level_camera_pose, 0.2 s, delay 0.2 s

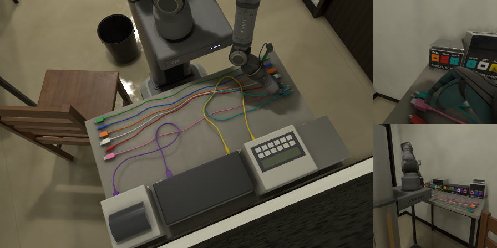R 294 929 474, 63 75 19, 29 0 -96, 1, tips 13 28 104, 14 45 106, 6 37 53. Base. Camera 974, -5 94 35, 100 5 0
R573732368563575519529500404001t500500500i500500500m500500500 B500500500

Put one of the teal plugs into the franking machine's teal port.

R576736370562574524535500406000t500508498i501492497
